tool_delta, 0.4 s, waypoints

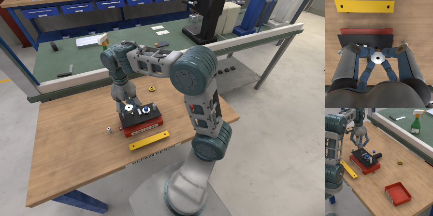R -165 530 454, 0 100 0, -93 0 36, 34, tips 0 -28 157, 25 0 157, 0 25 157, -28 0 157. Base. Camera 688, 0 76 65, 100 0 0

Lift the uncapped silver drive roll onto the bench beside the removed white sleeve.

R567526489500500500485t500513494i480500490m500479489r522500490 B500500500
